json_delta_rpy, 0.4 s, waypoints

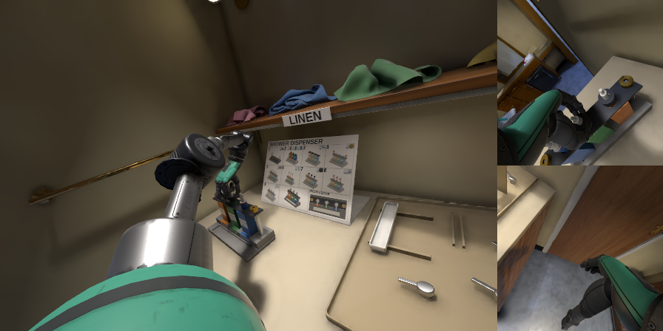R 448 -217 94, 0 0 -100, 100 1 0, 96, tips 15 -12 123, 21 106 124, 4 106 125, -13 107 122, -28 104 102. L 306 736 154, 1 -1 -100, 100 5 1, 27, tips 15 -25 124, 23 -67 125, 6 -68 125, -10 -40 64, -21 -39 57. Base. Head 67 9. Camera 176 86 439, 32 91 -27, 88 -39 -27

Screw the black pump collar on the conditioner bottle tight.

{"right": {"position": {"x": 0.0, "y": -0.1, "z": 0.0}}, "left": {"position": {"x": -0.3, "y": 0.1, "z": 0.4}, "rotation": {"roll": 0.3, "pitch": -0.5, "yaw": -5.3}, "grip": 0.12, "thumb": {"thumb_x": 0.8, "thumb_y": -17.9, "thumb_z": -5.2}, "index": {"index_x": -1.2, "index_y": 6.8, "index_z": -2.3}, "middle": {"middle_x": -0.2, "middle_y": 8.6, "middle_z": -3.3}, "ring": {"ring_x": 0.1, "ring_y": 0.0, "ring_z": -4.5}, "little": {"little_x": 0.2, "little_y": -0.4, "little_z": -3.5}}, "base": {"forward": 0.1, "left": 0.1, "turn_left": 0.0}, "head": {"pan": -0.1, "tilt": 0.0}}
